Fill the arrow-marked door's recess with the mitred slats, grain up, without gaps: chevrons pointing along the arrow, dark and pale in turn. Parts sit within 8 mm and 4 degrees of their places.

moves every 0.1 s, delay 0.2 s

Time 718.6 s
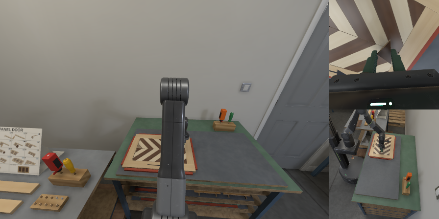C528 R518664402501600500591500541030e503534346

R436500507500493501500
R436499507500493501500
R436499507500493501500
R436499507500493500500
R436501508500493500500
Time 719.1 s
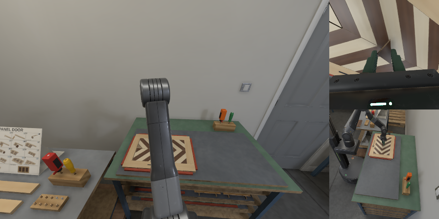C528 R487664406500600500585500552030e486535346

R436503508500493501500
R440504507501494501500
R448504505501494501500
R461504504500495501500
R474503503500497501500
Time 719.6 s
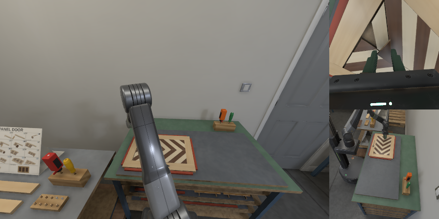C528 R455666411501600500578499562030e469541348

R486502501
hold
hold
hold
hold
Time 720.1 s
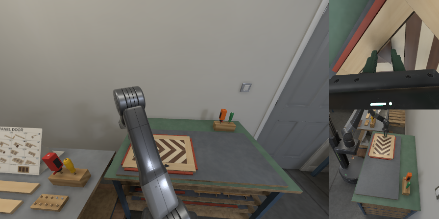C528 R448667412500600500577500564030e465543349

hold
R502499499
R503499499
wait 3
R501504499
R501508499
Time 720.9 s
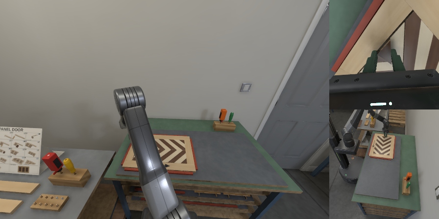C528 R448668412500600500577500564030e466543349

R501509499500499500500
R501506498
R502503498
R503500499
R504499499
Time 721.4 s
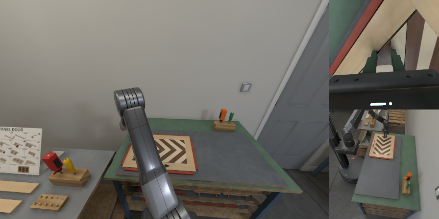C528 R448671412500600500576500565030e465545350

hold
hold
hold
R501499499500500500510
R501499499500500500509
hold
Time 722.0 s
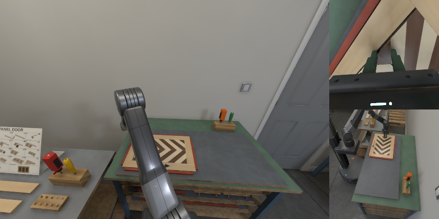C528 R449671412500600500576500565030e465545350

hold
hold
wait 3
R501491499
R502481499500501500540
R507468497500504500540
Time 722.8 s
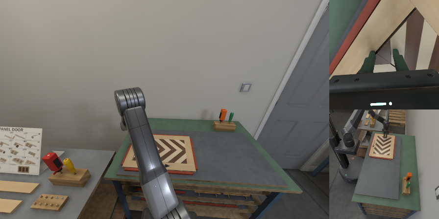C528 R449670412500600500576500565039e466544350

R514458494500507500540
R523452490500511500540
R530451486500515500540
R535452485500519500531
R537453484500520500500
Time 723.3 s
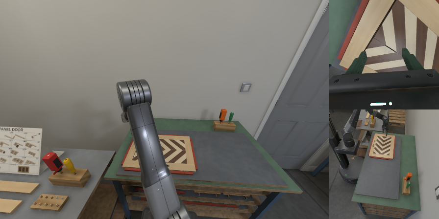C528 R460646407500600500588500548109e476532337

R538455483500520500500
R538458483500520500500
R539468483500521499500
R538477484499520499500
R533482486499518500500
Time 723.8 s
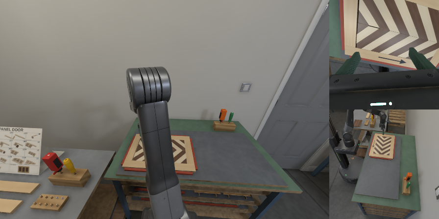C528 R480625398500600500599500512110e489521319

R528482488500515500500
R520482491500510500500
R512483494500506499500
R506490497500503499500
hold
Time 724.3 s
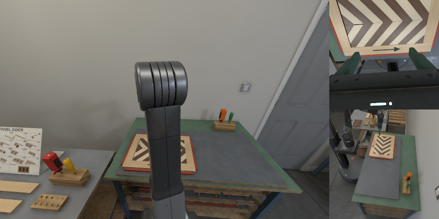C528 R491616393500600500600500491110e495518310

hold
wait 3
R499500500
hold
hold
hold
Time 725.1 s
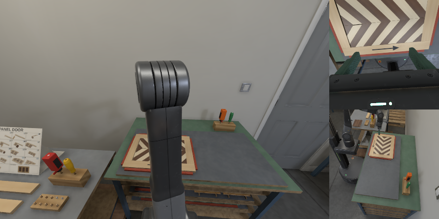C528 R491616393500600500600500491110e495518310

hold
hold
hold
hold
hold
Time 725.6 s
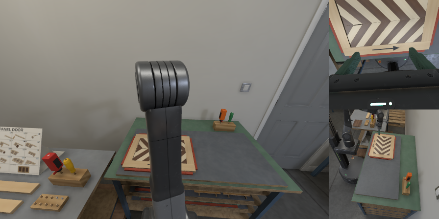C528 R491616393500600500600500491110e495518310

hold
hold
hold
hold
hold
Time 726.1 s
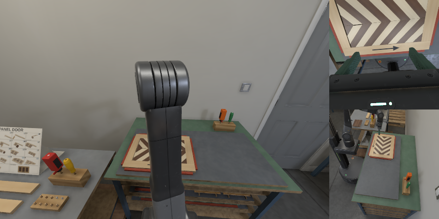C528 R491616393500600500600500491110e495518310

done
